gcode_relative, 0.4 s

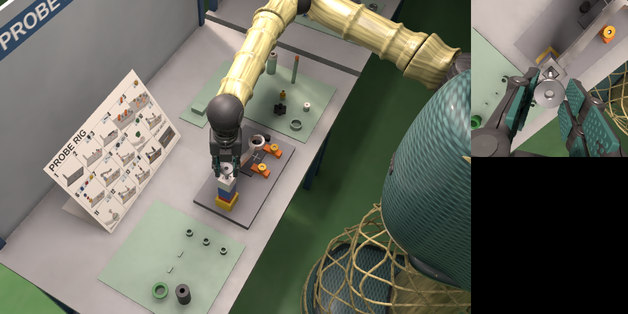R 621 93 236, -1 0 -100, -95 -31 1, 35. Base. Camera 401 727 1281, 16 -53 -83, -95 -31 1

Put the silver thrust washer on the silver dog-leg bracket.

G91 G1 X1.3 Y-4.9 Z-15.4 A0.4 B0.0 C0.5 S22.9
